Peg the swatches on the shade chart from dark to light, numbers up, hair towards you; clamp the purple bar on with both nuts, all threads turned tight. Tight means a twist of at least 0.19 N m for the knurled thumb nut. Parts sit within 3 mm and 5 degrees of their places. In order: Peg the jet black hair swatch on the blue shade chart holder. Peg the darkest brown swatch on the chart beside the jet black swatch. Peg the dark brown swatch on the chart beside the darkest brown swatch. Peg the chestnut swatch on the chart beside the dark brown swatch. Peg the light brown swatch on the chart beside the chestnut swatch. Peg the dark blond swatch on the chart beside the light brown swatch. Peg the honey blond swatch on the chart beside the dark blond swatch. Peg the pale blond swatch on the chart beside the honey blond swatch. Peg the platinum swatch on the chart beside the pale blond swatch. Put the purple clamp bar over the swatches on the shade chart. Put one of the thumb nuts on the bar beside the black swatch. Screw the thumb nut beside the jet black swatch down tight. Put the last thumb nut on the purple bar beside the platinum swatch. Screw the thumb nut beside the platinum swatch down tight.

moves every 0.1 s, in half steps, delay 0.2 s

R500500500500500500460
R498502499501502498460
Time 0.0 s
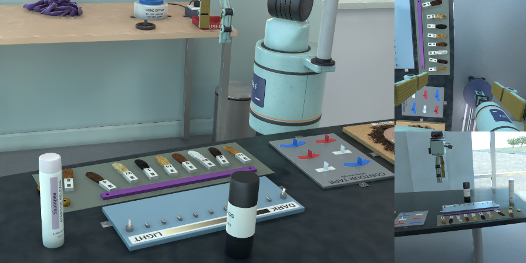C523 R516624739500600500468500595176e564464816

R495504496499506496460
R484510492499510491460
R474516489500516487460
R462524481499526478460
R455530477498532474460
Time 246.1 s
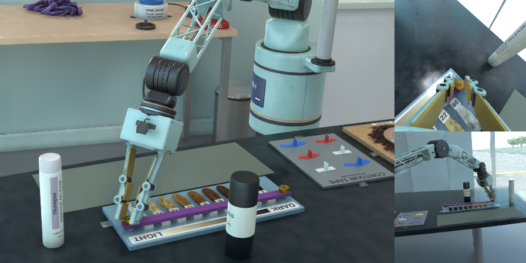C523 R466694581476588460412498547026e530576716

R501500503497546495500
R501500503497538497500
R501498503496526499500
hold
hold
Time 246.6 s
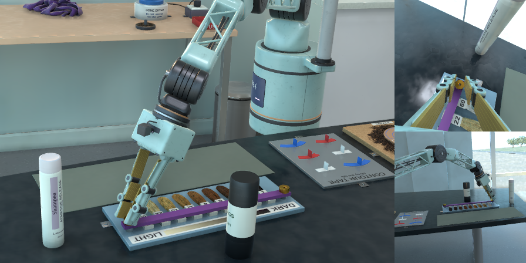C523 R466694581463588471437499578026e537585711

hold
R500500500500500500500
hold
hold
hold
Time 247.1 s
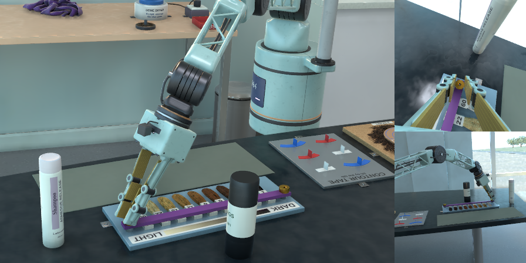C523 R466694581462588472440499580026e537585711

R500500500
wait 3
R502500501501500498510
R502500501499498497507
R501498503499488497500
R499496502500474500500
R498496499500460500500
R500500500501452498500
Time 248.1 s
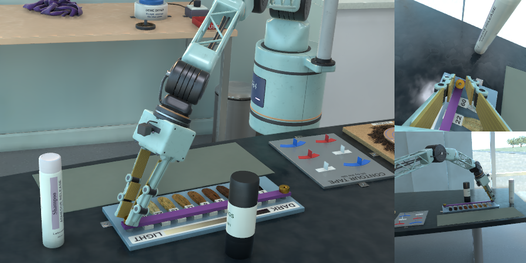C523 R466694581464588470435500576033e536583712

R500500500499450497500
R500498500499452497500
R500498500499452497500
R503500499499452497500
R500500500499452497500
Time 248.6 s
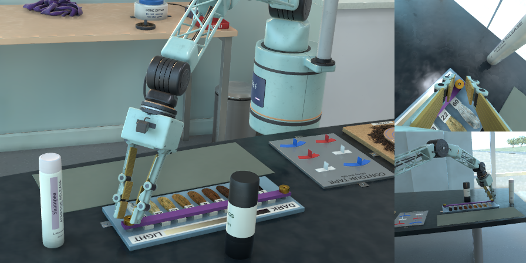C523 R466694581479588458410499543033e529575717

R501500498499450496500
R501502498499452496500
R500502500499458497500
R502500501499468497483
R500502500499482497500
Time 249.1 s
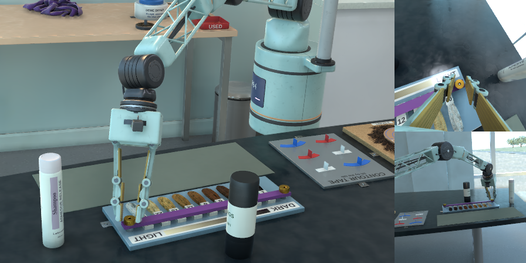C523 R466694581498589454400499502033e520580720

R500502500499498497500
R501500498498512499500
R501500498500526500500
R500500500500538500500
R500500500501546498500
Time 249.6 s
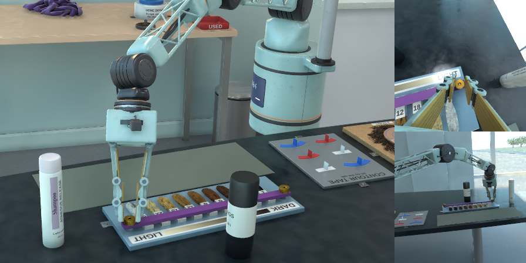C523 R466694581502588453400500496027e517584720

R499500502499548496500
R501500503501548496500
R501500504499548496500
R501500503499550496500
R499500502499550496500
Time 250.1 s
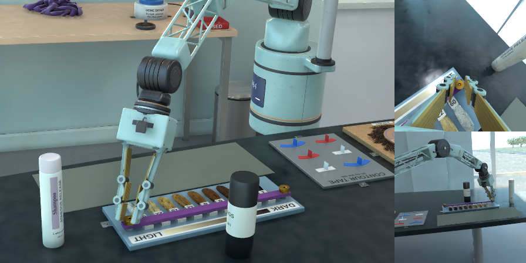C523 R466694581481588456407498536026e526576718

R499500502499550496500
R499500502497550495500
R499500502497546497500
R501500503497538497500
R501500503497526497500
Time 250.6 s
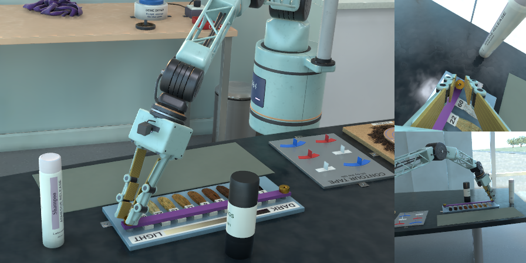C523 R466694581466588468429498571026e534580713

R501500504499516497500
hold
hold
R500498500500500500500
hold
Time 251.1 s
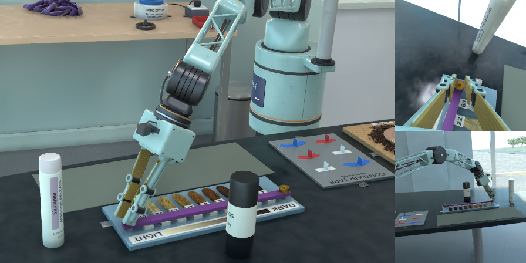C523 R465694581462588472441500581026e537586711

hold
hold
R500500500
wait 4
R504500501500500500510
R505500504501496498507
R508500507501486498500
R508500507501472498500
R503496505500462500500
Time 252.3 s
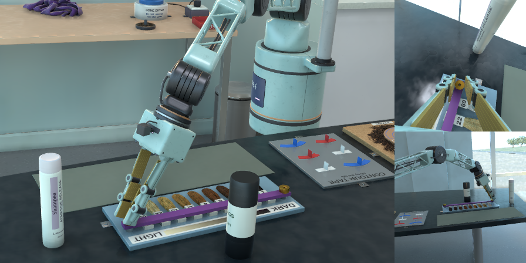C523 R466695581463588472439500580033e537586711

R499498504501456498500
R499498502499452497500
R497498501499452497500
R497500501499452497500
R498500499501452496500
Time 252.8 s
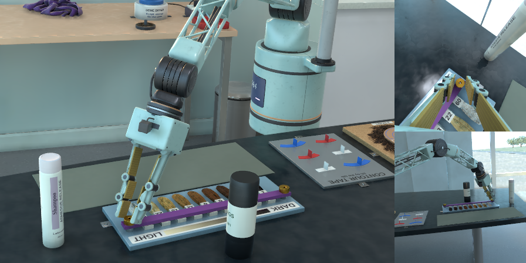C523 R467694582474588460415499552033e532575716

R498500499501452496500
R498500499499450497500
R500500500499452497500
R498500499499456497500
R501504498499462496483
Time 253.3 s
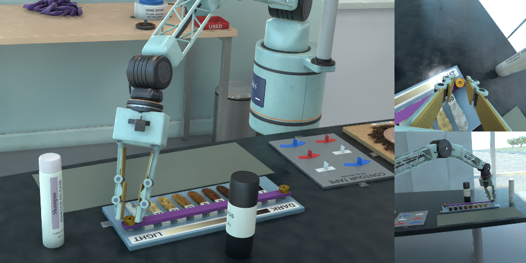C523 R466694582493588454401498512033e522576720

R500502500497476497500
hold
hold
hold
hold
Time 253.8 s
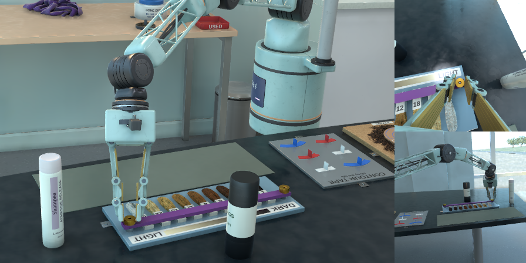C523 R466695582505588453401500489027e516584721

R500498500502502501500
R500498500502508501500
R500498500500514500500
R500498500498518499500
R502498501500518500500
